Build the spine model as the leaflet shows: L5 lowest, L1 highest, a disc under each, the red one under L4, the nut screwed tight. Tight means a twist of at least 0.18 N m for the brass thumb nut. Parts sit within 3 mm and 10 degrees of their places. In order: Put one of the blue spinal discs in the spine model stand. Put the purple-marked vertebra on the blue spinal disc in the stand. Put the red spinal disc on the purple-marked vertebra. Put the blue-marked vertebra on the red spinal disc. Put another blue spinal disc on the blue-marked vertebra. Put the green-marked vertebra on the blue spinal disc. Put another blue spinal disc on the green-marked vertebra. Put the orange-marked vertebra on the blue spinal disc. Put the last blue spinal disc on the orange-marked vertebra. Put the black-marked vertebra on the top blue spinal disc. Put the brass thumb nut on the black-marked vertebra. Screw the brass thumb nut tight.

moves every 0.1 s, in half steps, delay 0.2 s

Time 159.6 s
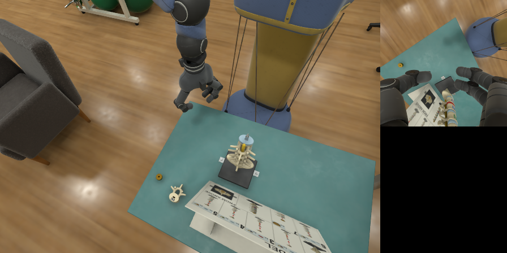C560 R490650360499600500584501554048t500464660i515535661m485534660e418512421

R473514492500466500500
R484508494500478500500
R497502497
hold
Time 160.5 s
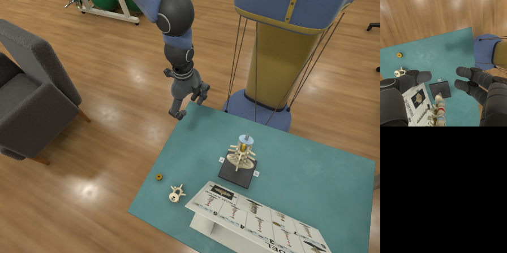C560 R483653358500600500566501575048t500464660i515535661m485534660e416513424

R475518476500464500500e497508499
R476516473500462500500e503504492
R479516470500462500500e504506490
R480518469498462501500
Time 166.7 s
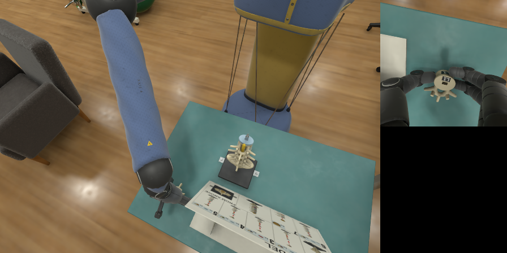C560 R460705286500600500405500533029t500473658i515519658m485529661e445563381

hold
hold
hold
R503484501500502500500
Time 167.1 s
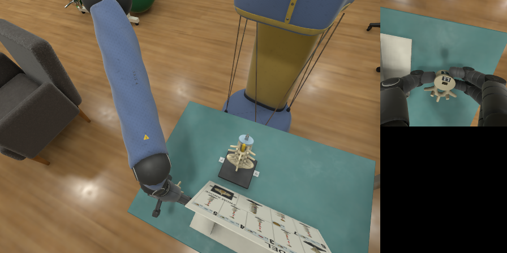C560 R460700286500600500405500533029t500473658i515519658m485529661e444560381

R503468503500504500500
R501446508501514502500
R500430515501526502500
R498428520500534500500
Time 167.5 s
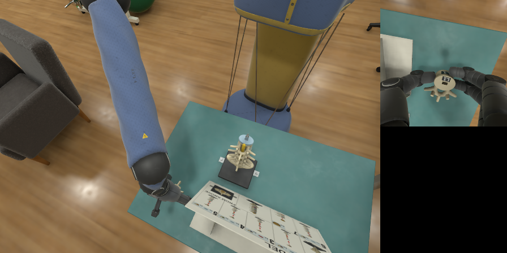C560 R460698287500600500406500534029t500473658i515519658m485529661e443558382

R499434522500538500500
R499442522502538499500
R499446522502538499500
R498446520503538501500
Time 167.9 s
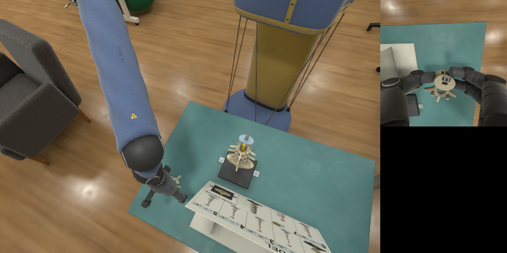C560 R459684290500600499416500555029t500473658i515519658m485529661e436550388

R499446522503538501500
R500446522502538499500
R499448522502540499500
R503448523502538499500e494464511
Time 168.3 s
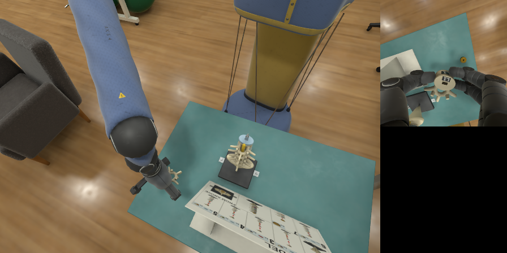C560 R459672295499600500435500576029t500473658i515519658m485529661e431546393

R506450519500538500500e498454510
R512450519501538502500
R515456520503538501500t500507497i500498498
R516458517502538499500e499474507
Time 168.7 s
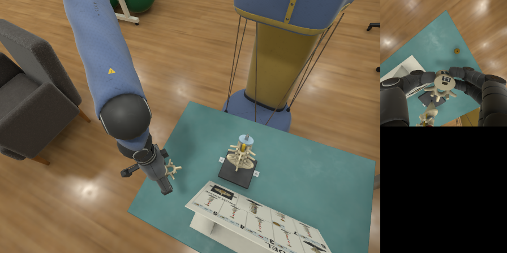C560 R458662299500600500460500592029t500473658i515519658m485529661e428538398

R518460516502538499500e502464506
R522460517502538499500e504464505
R527464517502538499500e506464504
R530464514500540500500e507470501
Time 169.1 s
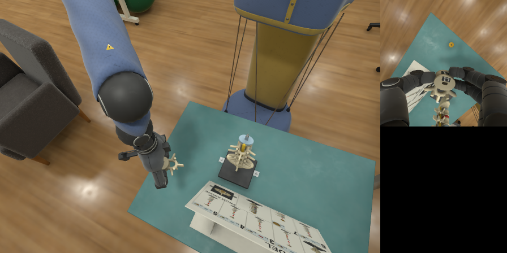C560 R461653303500600500488500599029t500473658i515519657m485529661e427532400

R534466514502538499500
R537470515502538499500e503490501
R536470513502538499500e510472498
R540472511502538499500e510474498
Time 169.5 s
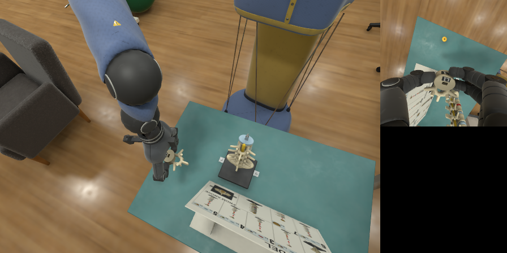C560 R467646307500600501517499599029t500473658i515519657m485529661e427525402

R543472510500538500500e506490498
R547476513500538500500e507494495
R544476512502538499500e515474494
R548476510502538499500e516476491
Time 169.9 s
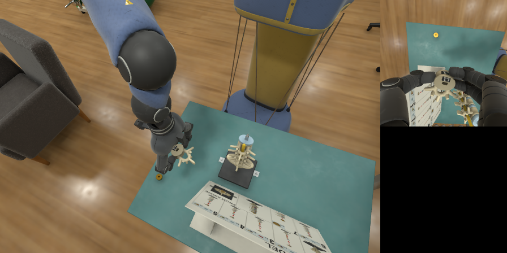C560 R475641309501600501544499590029t500473658i515519657m485529661e429520402

R551478509500540500500e509494492
R554482510500540500500e505506491
R554482510501538497500e509504490
R556482509501538497500e521480487
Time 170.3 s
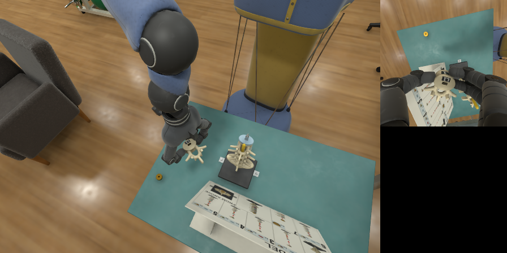C560 R485636312501600500568499573029t500473658i515519657m485529661e431515401

R558482508500538500500e524476485
R558480508500538500500e518490486
R558484508502538499500e511506485
R556484509501538497500e511510485
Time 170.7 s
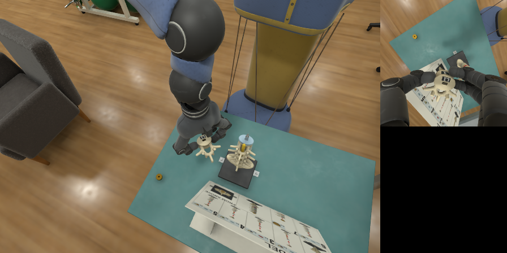C560 R496633313502600500586498550029t500473658i515519657m485529661e435512399

R556484509500538500500e512502486
R556484509500538500500e524480485
R558482508500538500500e529470486
R558484508500538500500t500507498i500498500m500487495e522490484
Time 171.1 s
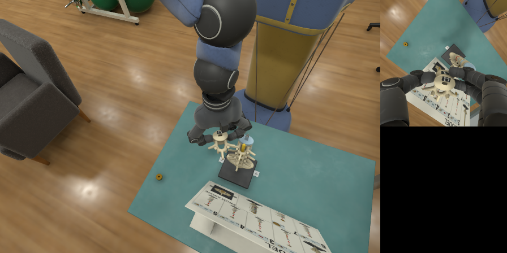C560 R507630315502600499597498524029t500473658i515519657m485529661e438512396

R558486508499538498500e515508483
R553494508499536498500
R544500507500532500500
R532510504500522500500
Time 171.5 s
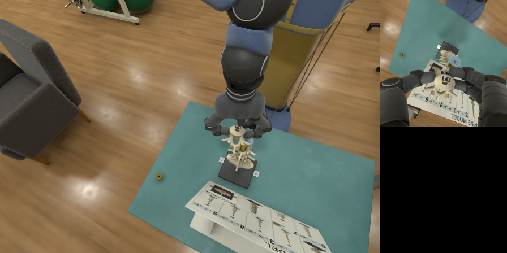C560 R519627317502600498600498495029t500472659i515519657m485529661e444508392

R520516502500512500500
R510512502
hold
hold
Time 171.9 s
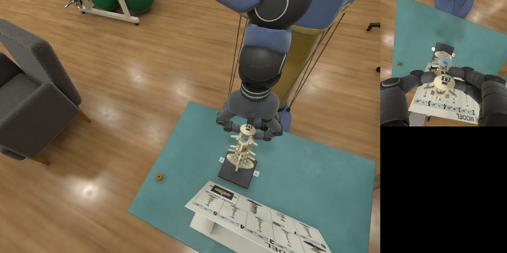C560 R526629318502600498597497478029t500472659i515519658m485529661e446511389

hold
R507504506
R511512511
R511518515501500502500
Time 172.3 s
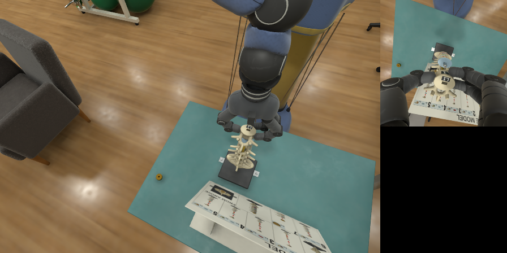C560 R526630318502600498597497478029t500472659i515519658m485529661e446512388

R510518513
R508516508501500502500
R504514505
R503512503
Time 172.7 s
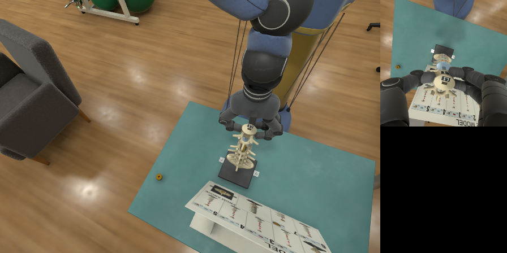C560 R528634321502600498597498478029t500472659i515519658m485529661e446514387

R503508501
R503504501
hold
hold
